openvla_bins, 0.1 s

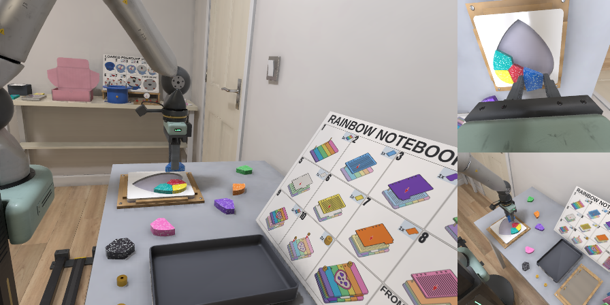R -156 28 821, -8 95 29, -31 -30 90, 40. Base. Camera 349, 8 -95 -29

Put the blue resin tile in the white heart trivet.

120 131 119 126 158 137 77 128 128 128
